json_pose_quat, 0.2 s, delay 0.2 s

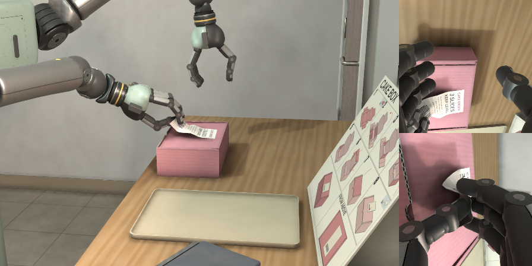R 558 190 116, 68 59 -44, 43 17 89, 0, tips 0 -4 141, 23 1 143, 0 9 146, -23 2 144. L 567 368 187, 13 6 -99, 92 37 14, 66, tips 0 43 145, 23 -41 147, 0 -41 147, -23 -41 147. Base. Camera 1311 -957 508, -49 82 -30, 86 51 -2
{"right": {"position": [0.558, 0.190, 0.116], "rotation": [0.182, 0.411, 0.742, 0.498], "gripper": 0.000, "thumb": [0.000, -0.004, 0.141], "index": [0.023, 0.001, 0.143], "middle": [0.000, 0.009, 0.146], "ring": [-0.023, 0.002, 0.144]}, "left": {"position": [0.567, 0.368, 0.187], "rotation": [0.036, 0.556, 0.828, 0.062], "gripper": 0.066, "thumb": [0.000, 0.043, 0.145], "index": [0.023, -0.041, 0.147], "middle": [0.000, -0.041, 0.147], "ring": [-0.023, -0.041, 0.147]}, "base": [0.000, 0.000, 0.000]}

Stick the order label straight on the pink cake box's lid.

{"right": {"thumb": [0.000, 0.003, 0.138], "index": [0.023, 0.000, 0.143], "middle": [0.000, -0.001, 0.142], "ring": [-0.023, 0.001, 0.143]}, "left": {"position": [0.605, 0.324, 0.169], "middle": [0.000, -0.040, 0.147], "ring": [-0.023, -0.040, 0.147]}}
